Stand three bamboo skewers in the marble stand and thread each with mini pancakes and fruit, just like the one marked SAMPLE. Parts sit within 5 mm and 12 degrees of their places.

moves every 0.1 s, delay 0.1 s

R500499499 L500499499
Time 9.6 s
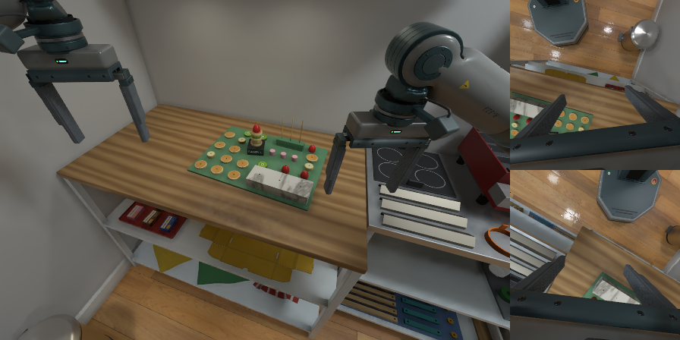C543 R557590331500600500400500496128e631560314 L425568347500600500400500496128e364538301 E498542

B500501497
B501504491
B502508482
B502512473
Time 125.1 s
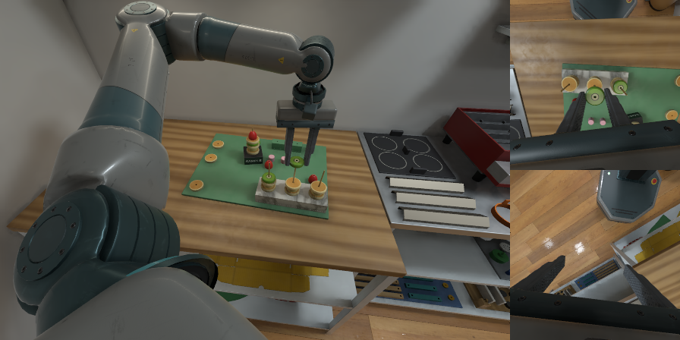C545 R616589253500600500432500573128e652559186 L529605362500600500400500501041e446530377 E547544

L500509499
L499513499
L499514499
L499520499
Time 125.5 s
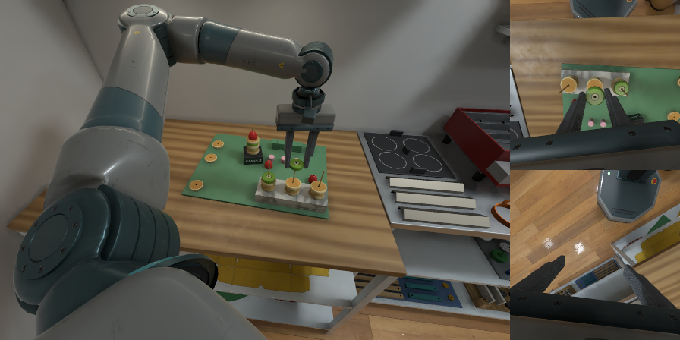C545 R617589253500600500432500573128e652559186 L529608362500600500400500501041e446532378 E547544

L500527500
L500533500
L500536500e506515504
L500530499e506511503
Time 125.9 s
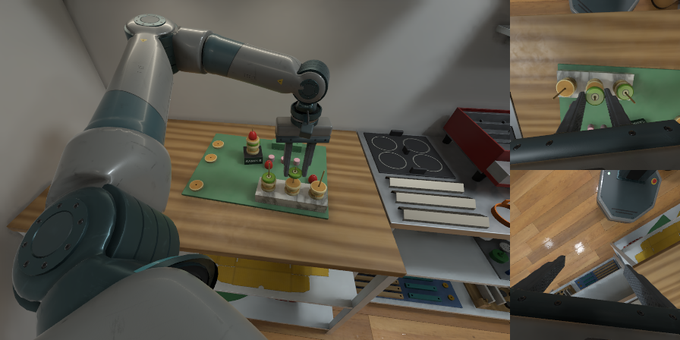C545 R617589253500600500432500573128e652559186 L529617362500600500400500501041e447536379 E547544

L500521499501500500512
L500511499
hold
hold
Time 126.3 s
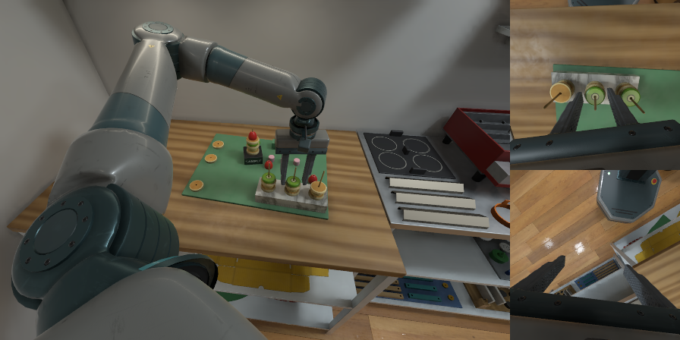C545 R616590253500600500432500573128e652559186 L529625362499600500400499501053e448539379 E547544

hold
hold
L498487503
L496476508
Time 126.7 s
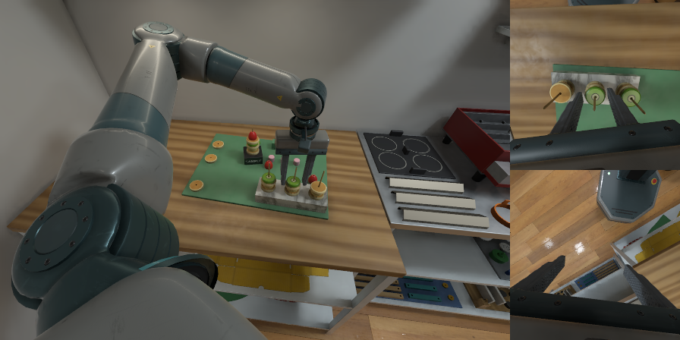C545 R616590253500600500432500573128e652559186 L529625362499600500400499501053e449539379 E547544

L490470524
L483472538
L479476551e472497494
L477480555e476500495
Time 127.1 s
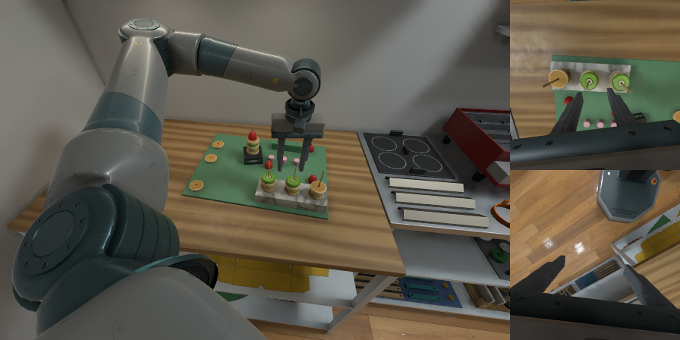C545 R616590253500600500432500573128e652559186 L526616371500600500400500501053e443537378 E547544

L476482557500500500500e480499495
L476482557
L476483558
L476483558
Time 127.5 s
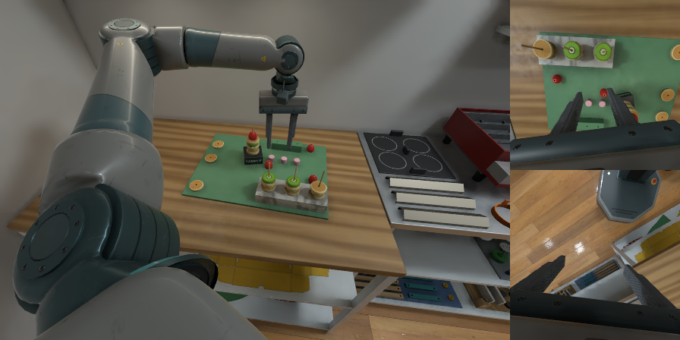C545 R617589253500600500432500573128e652559186 L518610390500600499400500501053e435537376 E547544

L476485558
L476489558
L477502555e505502502
L479517552e508505503
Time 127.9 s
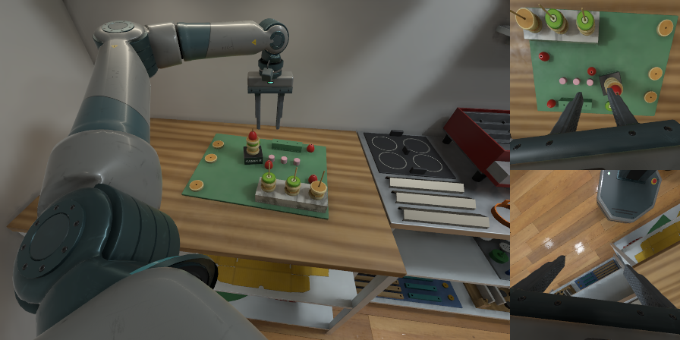C545 R617589253500600500432500573128e652559186 L510606410500600499400500501053e432538375 E547544

L482533545
L485545538
L486552533
L487553530
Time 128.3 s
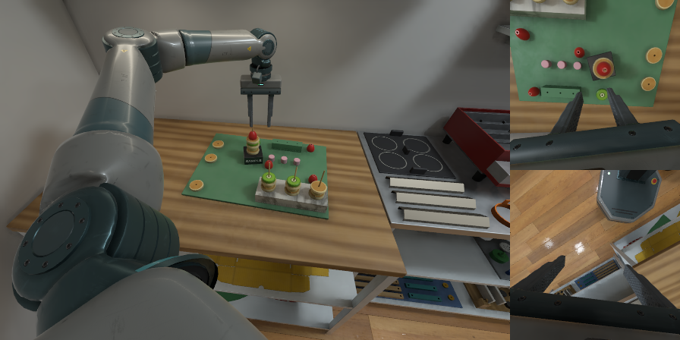C545 R617589253500600500432500573128e652559186 L504617425500600499400500501053e434541376 E547544

L489546526
L492536520
L496522511
hold
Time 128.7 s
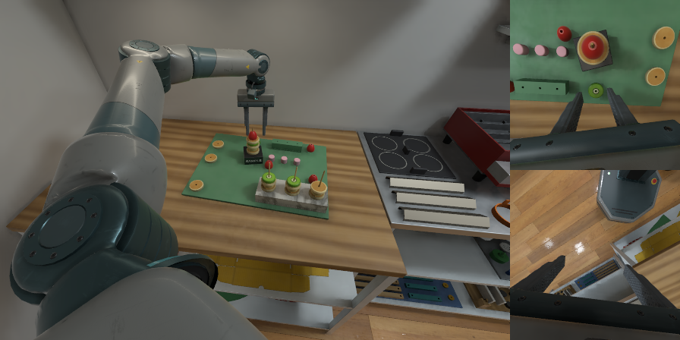C545 R617589253500600500432500573128e652559185 L501632434500600499400500501053e438547378 E547544

hold
L500499499
hold
hold
L500511499
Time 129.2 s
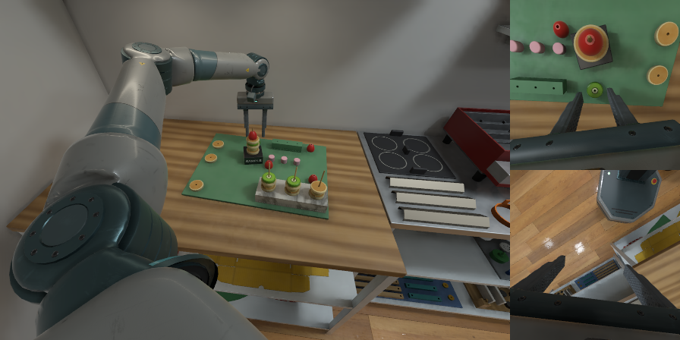C545 R616589253500600500432500573128e652559186 L501633435500600500400500501053e439548378 E547544

L500523499
L500528499e509509502
L500524499
L500513499
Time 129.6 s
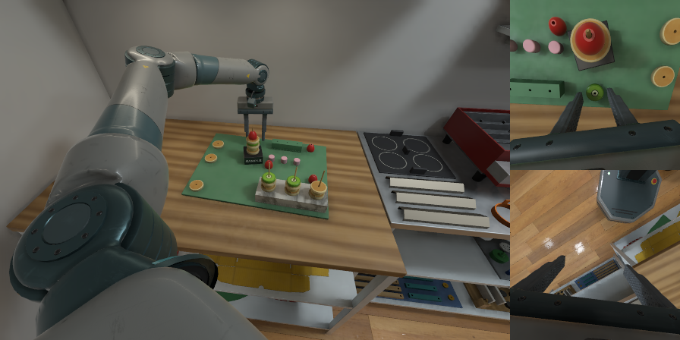C545 R617589253500600500432500573128e652559186 L501640435500600500400500501053e440551379 E547544

L500505498
hold
L500499498500500500486
hold
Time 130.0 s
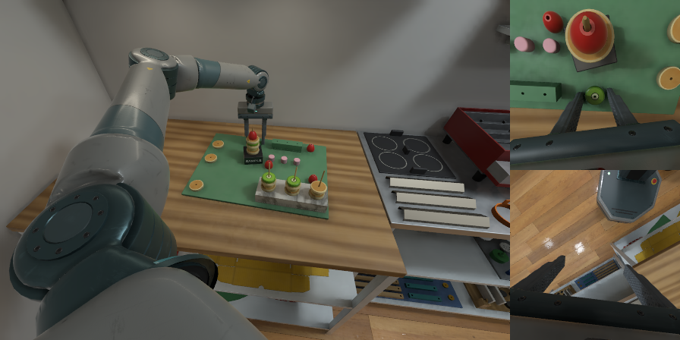C545 R616589253500600500432500573128e652559186 L501643435500600500400500501053e441551379 E547544

hold
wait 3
L502486496
L504472492
L510457482
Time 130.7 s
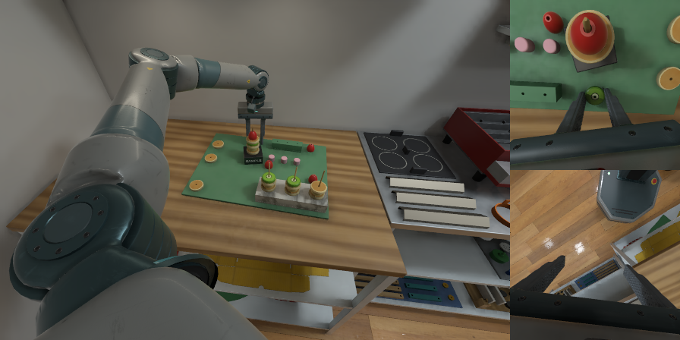C545 R617589253500600500432500573128e652559186 L501643434500600500400500501041e440551379 E547544

L516450472
L520446465
L523448461e498477497
L527457455
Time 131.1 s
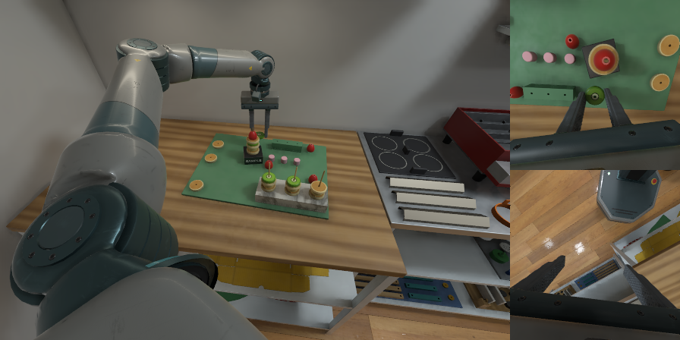C545 R616589253500600500432500573128e652559186 L505628427500600500400500501041e437546378 E547544

L531468448
L533478444
L534483442
L535485441
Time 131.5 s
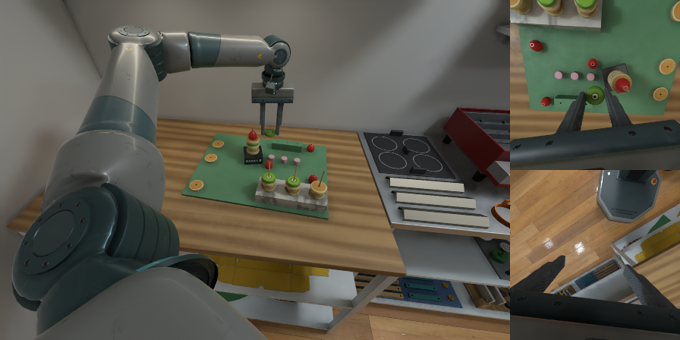C545 R617589253500600500432500573128e652559186 L515616412500600501400500501041e437540377 E547544

L536486440e523488503
L536487440e528486503
L535487440e529484502
L535487441e533485502
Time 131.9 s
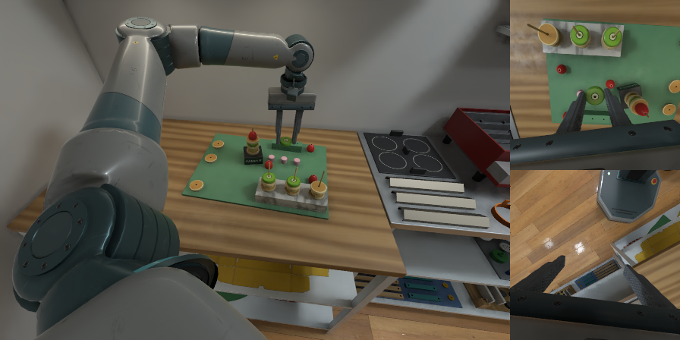C545 R617589253500600500432500573128e652559186 L527611392500600501400500501041e444536378 E547544

L535487441e536485501
L535488441e540485500
L534489442e542486499
L530491450e539487498
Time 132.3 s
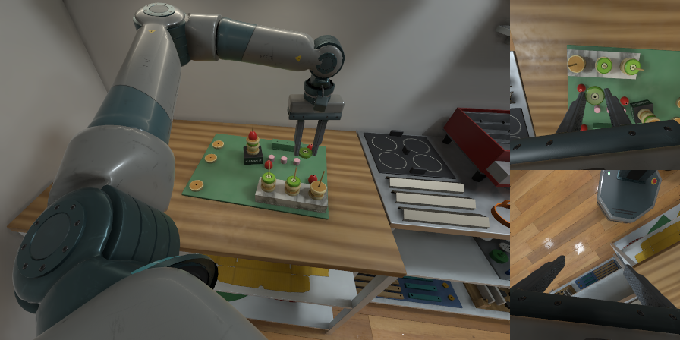C545 R616589253500600500432500573128e652559186 L539607373500600501400500501041e455531378 E547544

L523494461
L513497476
L506498488
hold
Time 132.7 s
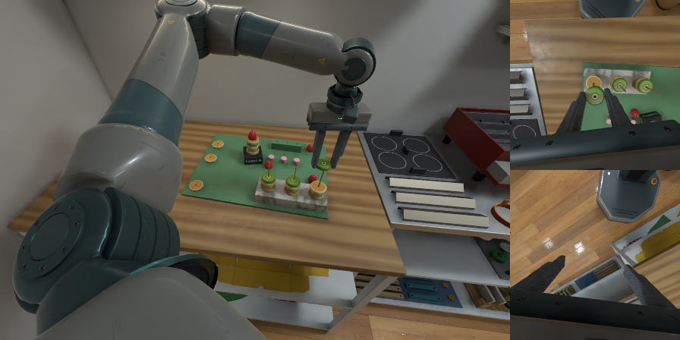C545 R616589253500600500432500573128e651559186 L548605359499600501400499501041e465527378 E547544

hold
L499499499
hold
L499502499
L499506499
